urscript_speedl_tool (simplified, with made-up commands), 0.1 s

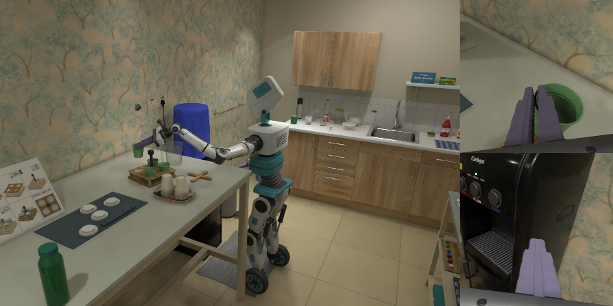R 69 1143 2755, -95 27 -13, -13 0 99, 0. L -537 634 1842, -90 42 -5, -19 -30 94, 7. Base. Camera 1920, 1 34 94, 100 -2 0

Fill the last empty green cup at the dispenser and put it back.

right: speedl(in_tool([0.000, 0.000, 0.000, 0.00, 0.00, 0.00]), a=5)
right: rq_move(254)
left: speedl(in_tool([-0.090, -0.063, 0.068, -0.08, -0.06, 0.04]), a=5)
left: rq_move(254)
set_base([0.000, 0.000, 0.00])
